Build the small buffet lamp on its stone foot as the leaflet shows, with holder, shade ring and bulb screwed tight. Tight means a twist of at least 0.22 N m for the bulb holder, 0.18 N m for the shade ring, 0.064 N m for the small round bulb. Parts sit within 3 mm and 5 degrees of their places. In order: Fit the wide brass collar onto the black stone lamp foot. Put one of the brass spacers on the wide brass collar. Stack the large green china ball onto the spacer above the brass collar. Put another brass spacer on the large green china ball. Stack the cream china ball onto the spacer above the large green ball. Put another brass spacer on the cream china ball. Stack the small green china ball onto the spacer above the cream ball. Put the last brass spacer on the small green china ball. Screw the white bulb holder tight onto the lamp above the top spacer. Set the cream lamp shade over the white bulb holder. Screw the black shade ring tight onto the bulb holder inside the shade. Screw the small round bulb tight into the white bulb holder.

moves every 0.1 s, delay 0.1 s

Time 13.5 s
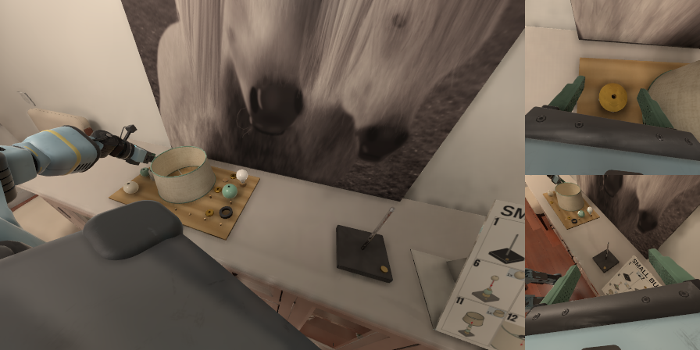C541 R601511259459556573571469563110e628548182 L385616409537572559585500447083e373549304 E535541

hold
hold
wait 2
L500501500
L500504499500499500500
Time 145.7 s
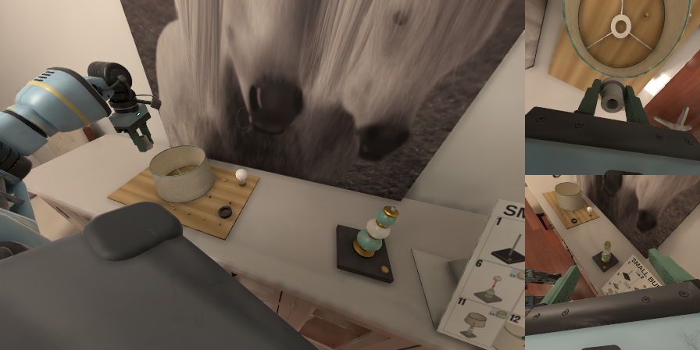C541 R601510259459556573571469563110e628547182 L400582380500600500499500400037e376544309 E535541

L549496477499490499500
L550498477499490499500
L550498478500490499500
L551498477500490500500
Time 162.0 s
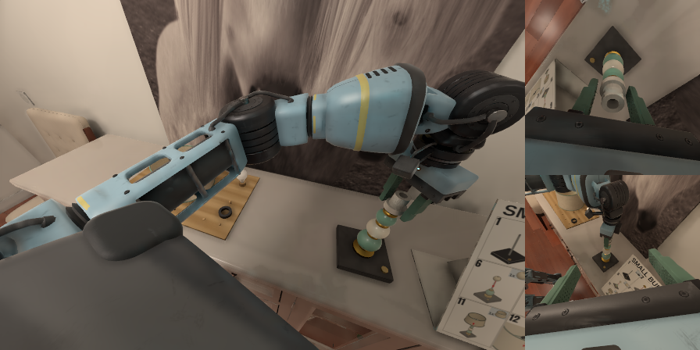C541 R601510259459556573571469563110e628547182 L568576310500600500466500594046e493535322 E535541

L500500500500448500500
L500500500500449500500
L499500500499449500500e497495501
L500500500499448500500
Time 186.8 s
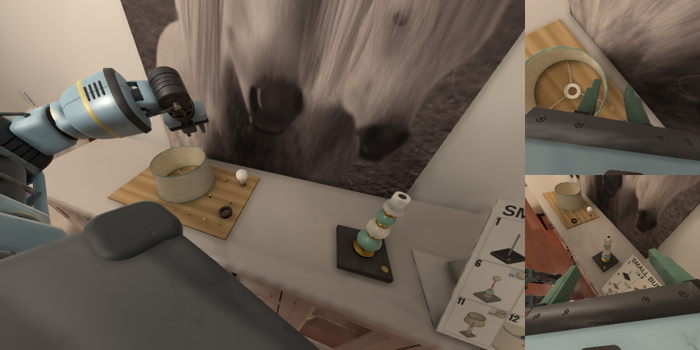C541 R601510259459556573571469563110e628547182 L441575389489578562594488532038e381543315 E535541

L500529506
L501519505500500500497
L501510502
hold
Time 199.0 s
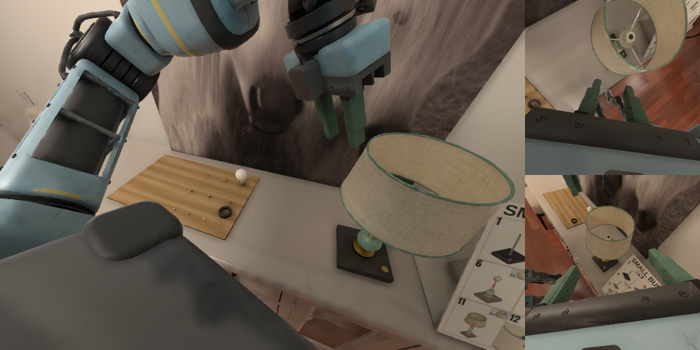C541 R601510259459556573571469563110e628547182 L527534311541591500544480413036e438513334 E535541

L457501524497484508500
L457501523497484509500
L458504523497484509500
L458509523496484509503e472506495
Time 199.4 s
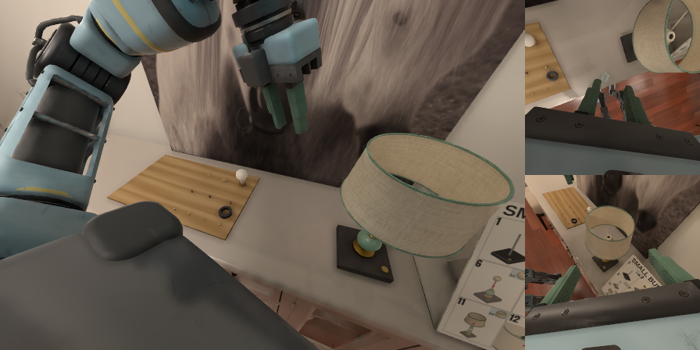C541 R601510259459556573571469563110e628547182 L508535321529596504566483427036e425514333 E535541

L459518522497485508500
L461528521497486507504
L468538518497488507500
L475544514498491506504
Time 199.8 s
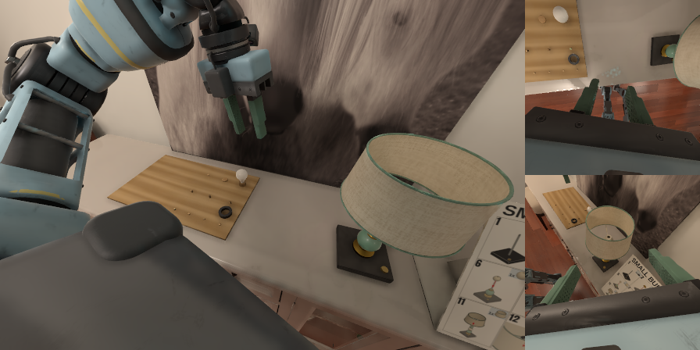C541 R601510259459556573571469563110e628547182 L491544331517598504582488444043e412520331 E535541

L480547511499493504500
L482549510499493503504
L483549509499494503500e482518494
L484549509499494503505
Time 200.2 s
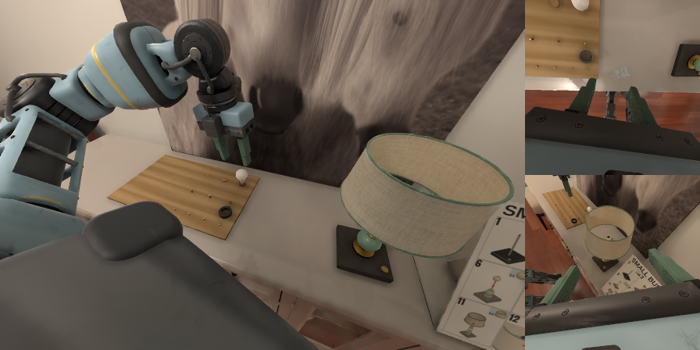C541 R601510259459556573571469563110e628547182 L482565335511599503589492454051e403530330 E535541

L484549509499494503500
L484551509498494504504
L484549509499494503500
L484549510499493503504
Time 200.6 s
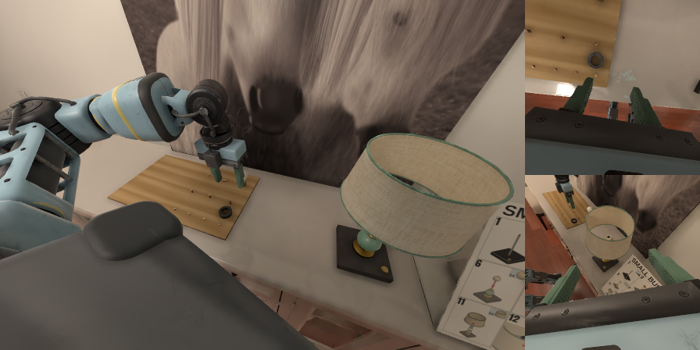C541 R601510259459556573571469563110e628547182 L475587339505600501593496462060e396538327 E535541

L483549509499494503500
L485547508499495503500
L489543506500496502500e497507498
L493536504500497501500
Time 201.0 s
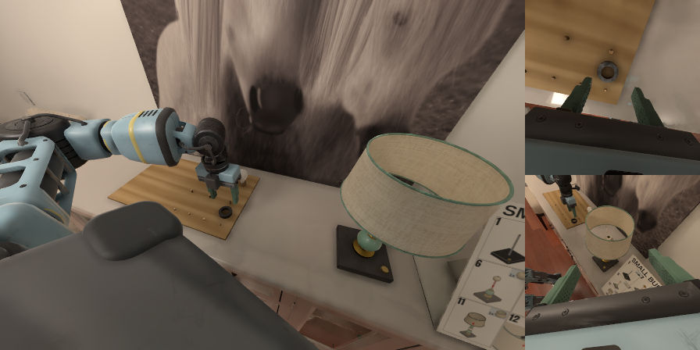C541 R601510259460556573571469563110e628547182 L468608342501600500596499470064e392545325 E535541

L497525503
L499518501
L500509500
hold
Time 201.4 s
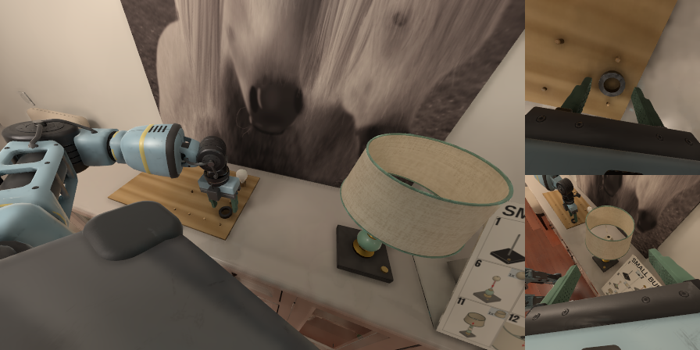C541 R601511259459556573571469563110e628548182 L466619343500600500596500472064e393547325 E535541

hold
hold
L500501500
L500503500
L500505499
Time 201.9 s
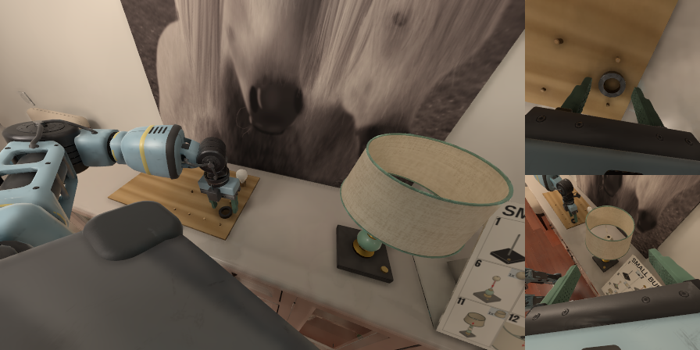C541 R601511259459556573571469563110e628547182 L466619343500600500596500472064e393547325 E535541

L500505499
L499505499
L499505500
L500505500
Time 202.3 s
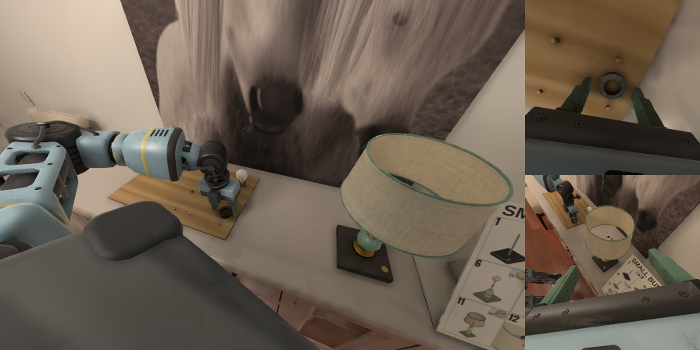C541 R601511259459556573571469563110e628547182 L466621343500600500596500472064e393548325 E535541

L501505500
L500505500
L500505500
L500505500
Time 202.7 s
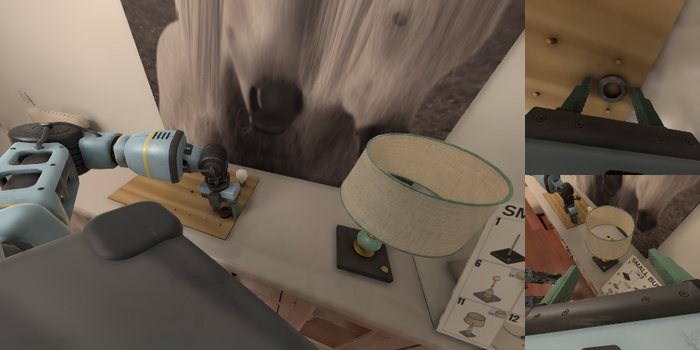C541 R601511259459556573571469563110e628547182 L466623343500600500596500472064e393548326 E535541

L500505500
L500500500
hold
hold
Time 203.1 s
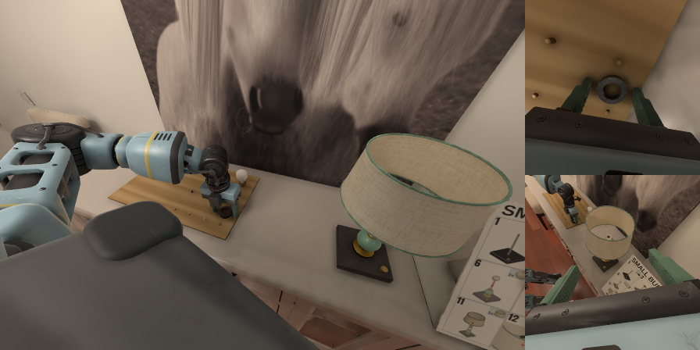C541 R601511259459556573571470563110e628548182 L466624343500600500596500472064e394549326 E535541

hold
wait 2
L500499500
L500498500500499500460
L500498500500499500460
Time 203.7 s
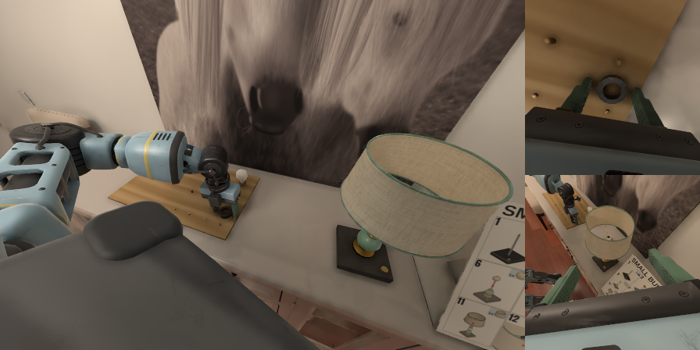C541 R601511259459556573571469563110e628547182 L466624343500600500596500472064e393549326 E535541

L500499500500500500460
L500500500500500500460
L500500500500500500490
L500500500500500500490
L500500500500500500490
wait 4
L500488500
L501474499
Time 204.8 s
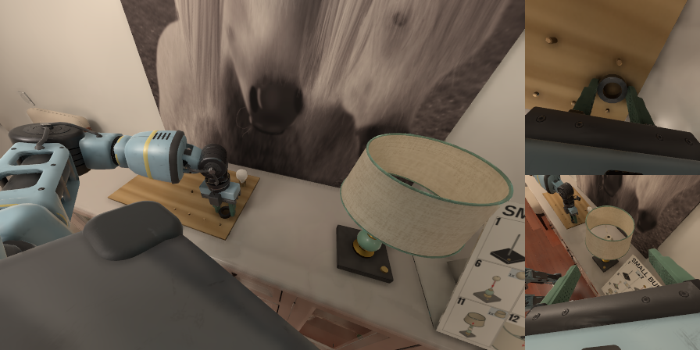C541 R601511259459556573571469563110e628547182 L466623343500600500596500473045e393549326 E535541

L507460497500501499500
L513454495501502498500
L523453492502504497500
L532457489503505495500
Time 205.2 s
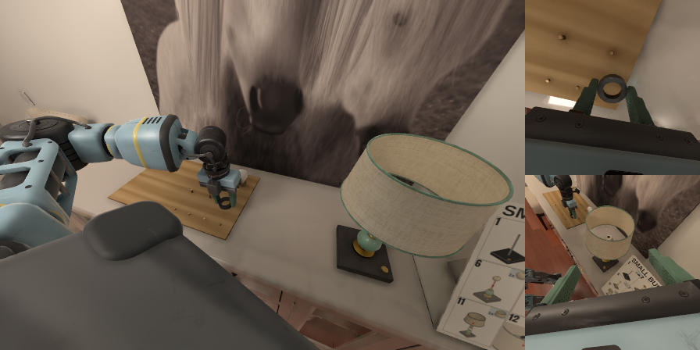C541 R601511259459556573571469563110e628547182 L469608342502600501596498472045e393545325 E535541

L537458488504505494500e522485513
L538459487504505494500e524482513
L538460487503505494500e525481512
L538460487503505494500
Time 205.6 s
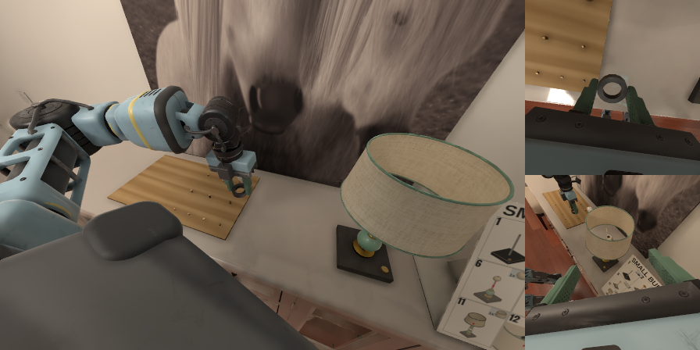C541 R601510259459556572571470563110e628547182 L484589337510599506593493464045e401539330 E535541

L538460487504505494500
L538460487504506493500
L538459488504506493500
L537460487503505494500
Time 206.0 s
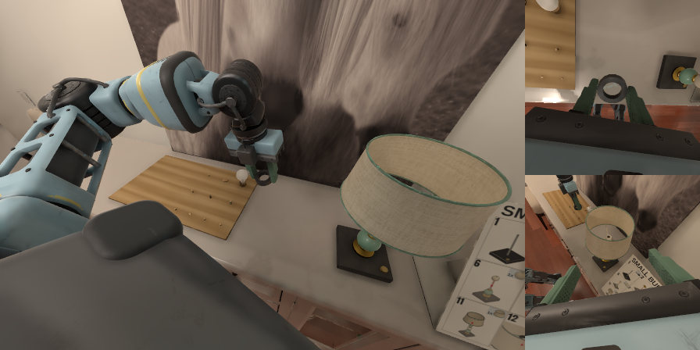C541 R601511259459556573571470563110e628548182 L501572332520597511589487456045e414532335 E535541

L537460487503505494500e532475502
L538459487504505493500
L538459487504505493500
L538459487504505494500
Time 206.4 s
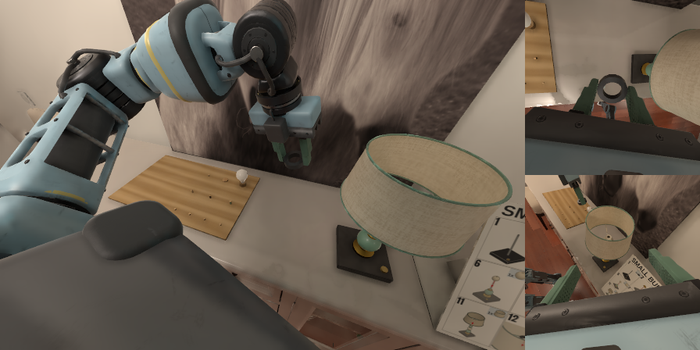C541 R601511259459556573571470563110e628548182 L518554326530594514584481449045e428521336 E535541

L540464487503503495500
L544470486501500496500
L548480484497495499500
L550491483495492502500e552482484
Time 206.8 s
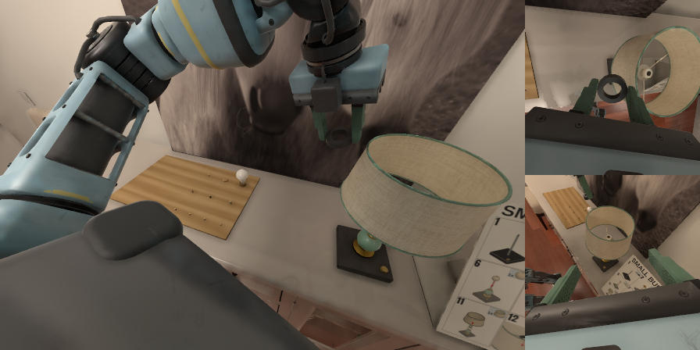C541 R601511259460556573571469563110e629548182 L536538321537591516580477445045e445512334 E535541

L548506482494491506500e554489482
L543520481493491510500
L532534481492494513500
L523543482493498515500
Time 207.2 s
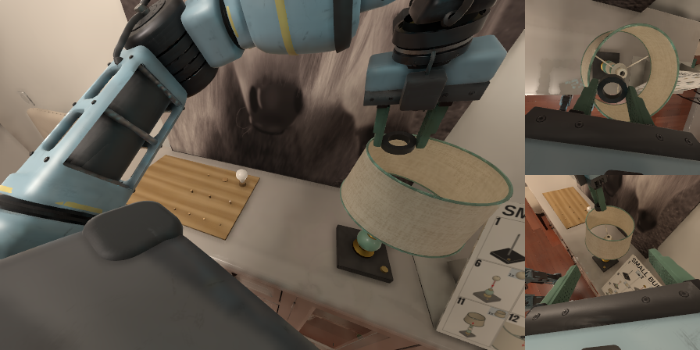C541 R601511259460556573571469563110e628547182 L556540313527596512588481458045e469507327 E535541

L516542485494500514500
L513535487495500512500
L509526490496500509500
L506518493497500506500
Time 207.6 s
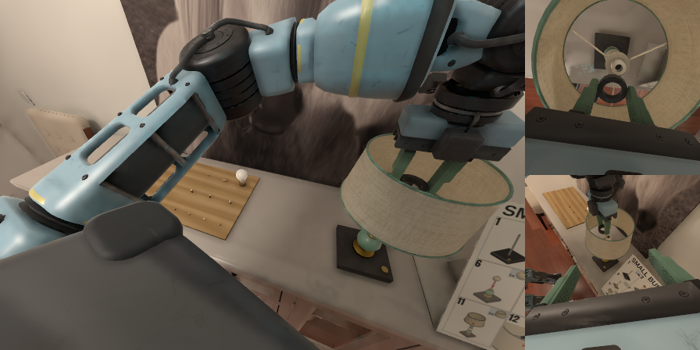C541 R601511259460556573571469563110e628547182 L564557306506600502592495460045e486515321 E535541

L503508497499500503500
hold
hold
L503503509
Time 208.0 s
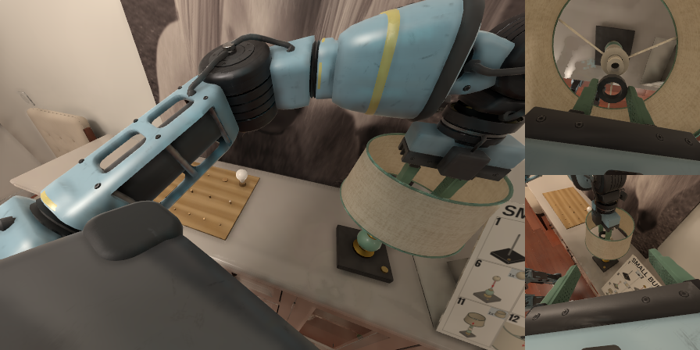C541 R601511259459556573571469563110e628547182 L566561304500600500592500460045e491517319 E535541

L506506517
L506509517
L505508512
L502505506
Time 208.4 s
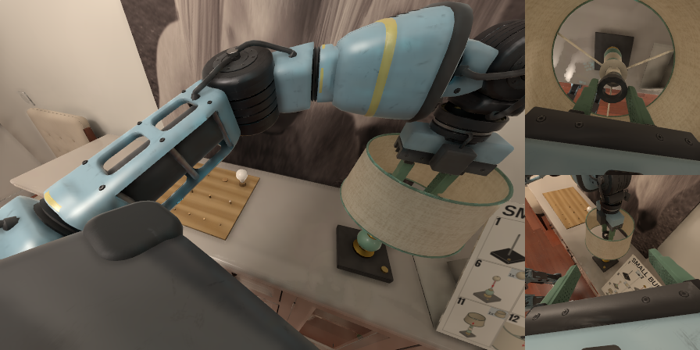C541 R601511259459556573571470563110e628547182 L567564309500600500592500460045e492519319 E535541

hold
hold
hold
hold
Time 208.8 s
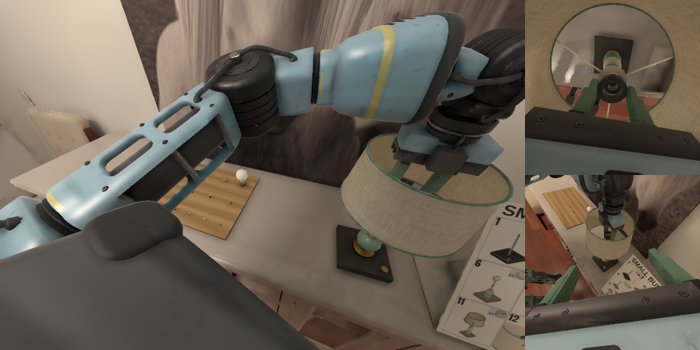C541 R601511259459556573571469563110e628547182 L568565310500600500592500460045e492520319 E535541

L501501500
L501502500
L500503499
L500504499
L500504500
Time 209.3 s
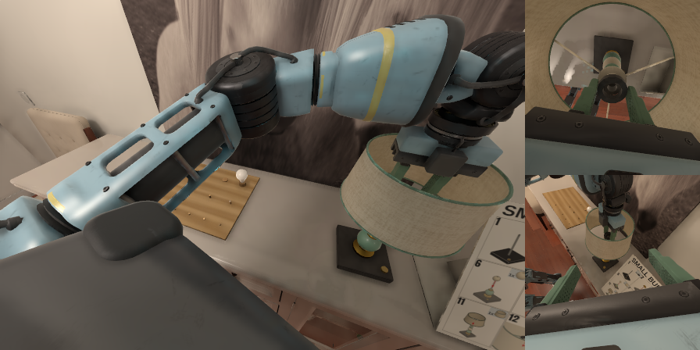C541 R601511259459556573571469563110e628547182 L568566310500600500592500460045e492520319 E535541

L500504500
L500504500
L500505501
L500505501
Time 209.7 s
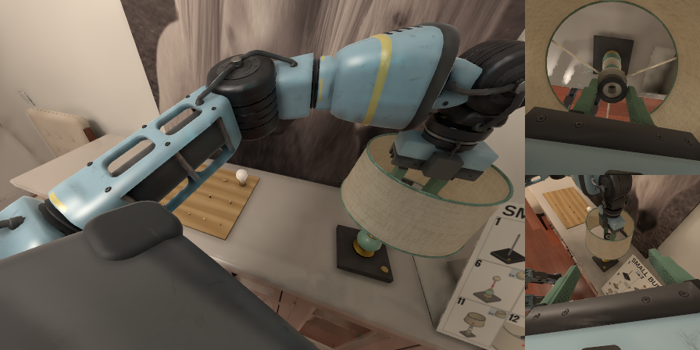C541 R601511259459556573571469563110e628547182 L568568310500600500592500460045e492521320 E535541

L500505500
L500505500
L500505500
L500506500
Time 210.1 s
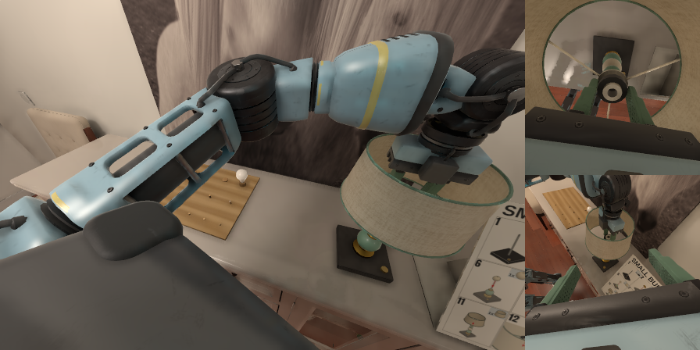C541 R601510259459556573571469563110e628548182 L568570310500600500592500460045e492522320 E535541

L501508500
L500500500
hold
hold
hold
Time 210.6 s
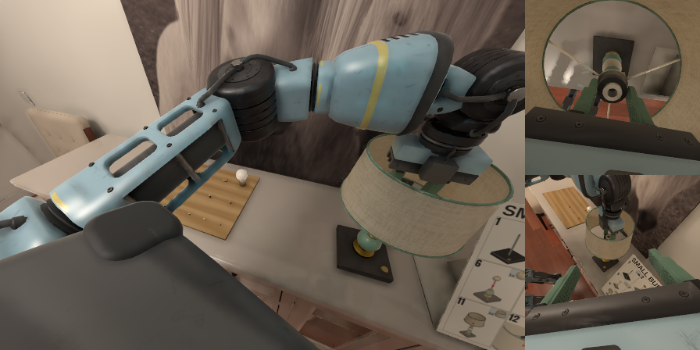C541 R601511259459556573571470563110e628548182 L568570310500600500592500460045e492522320 E535541

hold
hold
L500500500500522500500
L500500500500543500500
L500500500500551501500
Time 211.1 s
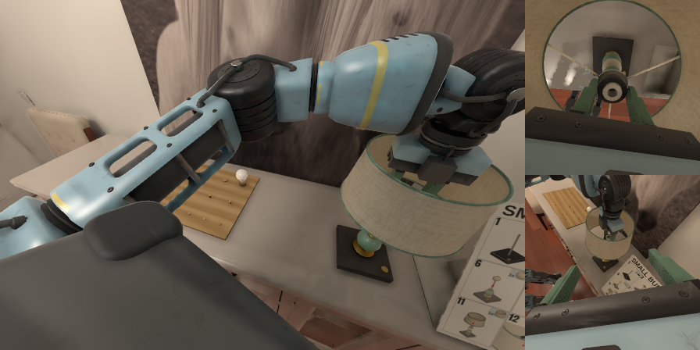C541 R601510259459556573571469563110e628547182 L568570310500600500586500449045e492523320 E535541

L500500500500552501500
L500500501501553500500
L500500501501552500500
L500500501501551500500
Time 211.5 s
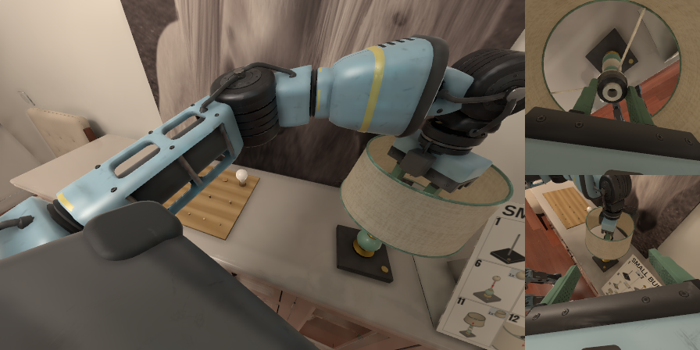C541 R601511259459556573571469563110e628547182 L568570310500600499525499403045e492525321 E535541

L500500501501552500500
L500500501501552500500
L500500502501552500500
L500500502502553500500
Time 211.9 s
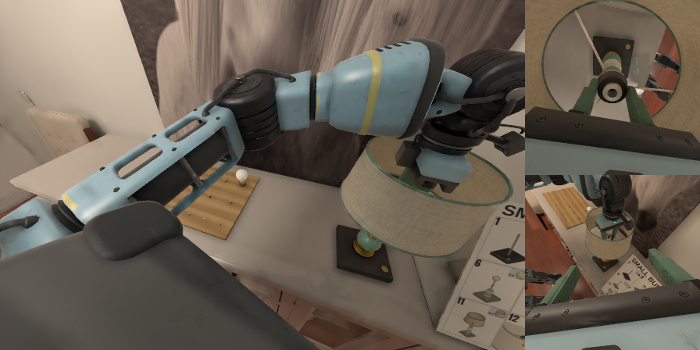C541 R601510259459556573571469563110e628547182 L568570310500600499451499413045e493527321 E535541

L500500502502552500500
L500500502501552499500
L500500502501552499500
L501500502501552499500
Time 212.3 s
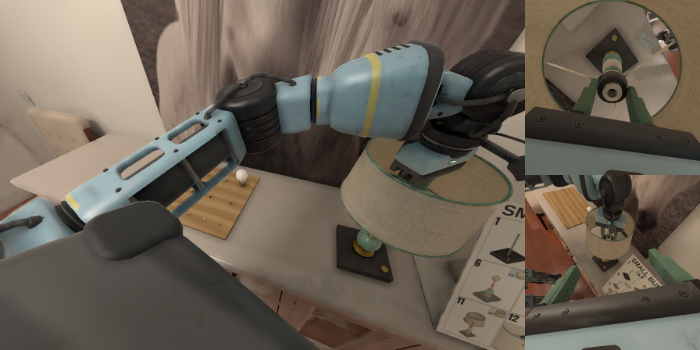C541 R601511259459556573571469563110e628547182 L568570310499600499403499474045e493529321 E535541

L501500502501552500500
L501501502501552500500
L501501502500552499500
L501501502500553500500
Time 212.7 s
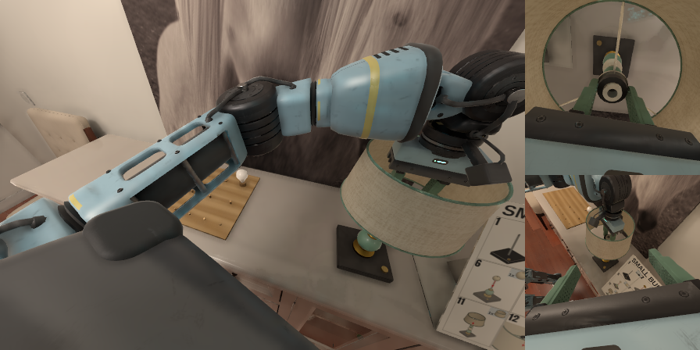C541 R601510259460556573571469563110e629548182 L568570310499600500413499549045e494530321 E535541

L501501502501553500500
L502501502501552499500
L502501502500548499500
L502500502500531500500
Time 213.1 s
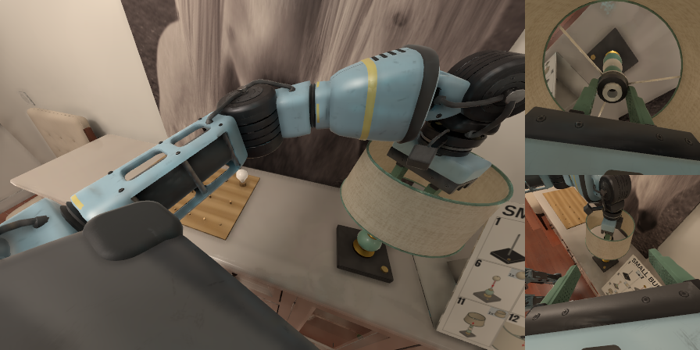C541 R601510259459556573571469563110e629548182 L568570310499600500474500596045e494531322 E535541

hold
hold
hold
L501500500500500500500
hold
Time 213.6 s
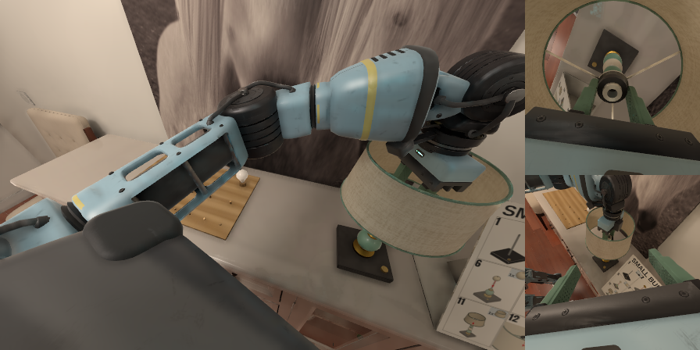C541 R601510259460556573571469563110e629547182 L568570310499600500501500600045e494531322 E535541

hold
hold
L500500500500500500500
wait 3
L501500501500499499510
L502500501500495499500
L501500501500476499500
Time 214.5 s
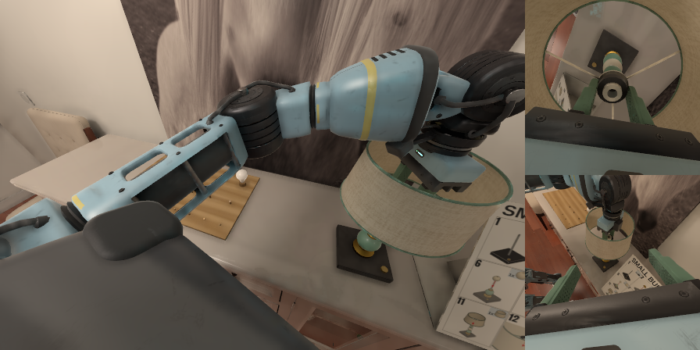C541 R601511259459556573571469563110e628547182 L568570310499600500501500600050e494531322 E535541

L501500500500456500500
L500500500500447500500
L500500499499446500500
L500500500499445499500
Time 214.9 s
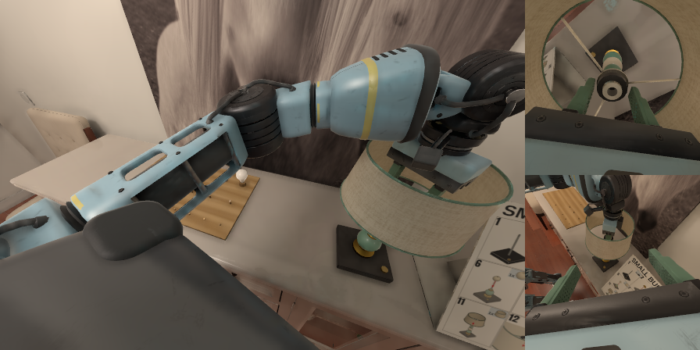C541 R601511259459556573571469563110e628547182 L568570310500600500449500586055e494531321 E535541

L500500500500444499500
L500500500500445500500
L500500500499445500500
L500500500499445500500
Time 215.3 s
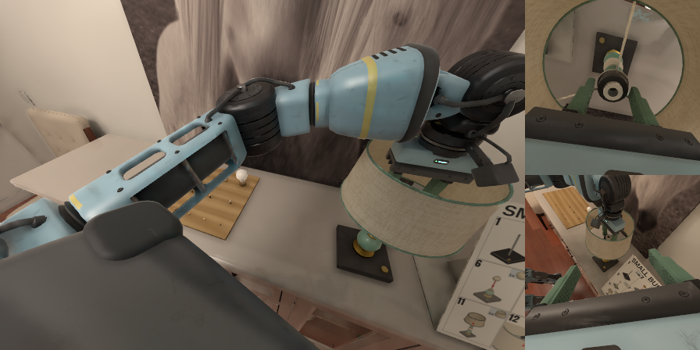C541 R601511259459556573571469563110e628547182 L568570310500600500402500521055e493530321 E535541

L500500500500445500500
L500500500500444500500
L500500500500445500500
L499500500500445500500
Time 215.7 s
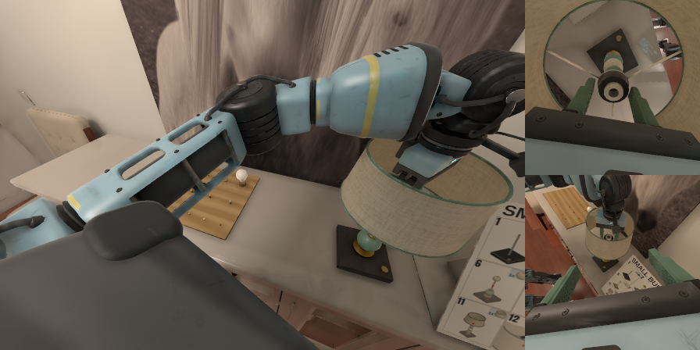C541 R601511259459556573571469563110e628547182 L568570310500600500418500442055e493529321 E535541

L500500500500444499500
L500500500499444499500
L500500500499445499500
L500500500500445500500
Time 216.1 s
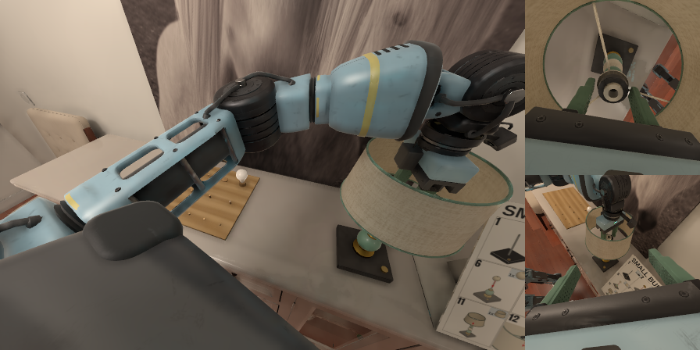C541 R601511259459556573571469563110e628547182 L568570310500600500488500401055e493528321 E535541

L500500500500445500500
L500500499499445500500
L500500500499445500500
L500500500500444500500e499491498
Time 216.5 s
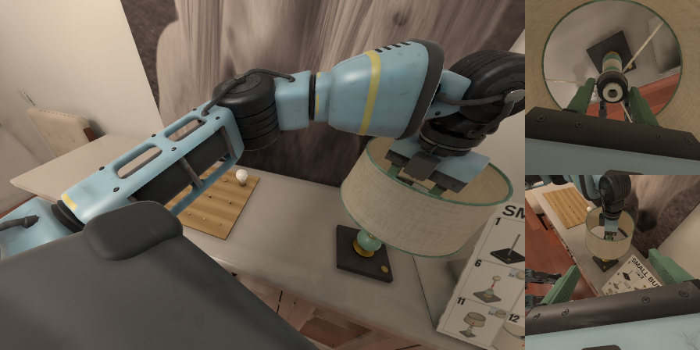C541 R601511259459556573571469563110e628547182 L568570310500600500565500424055e492527321 E535541

L500500500500445500500
L500499500500445500500
L500500500499449500500
L500500500500468500500
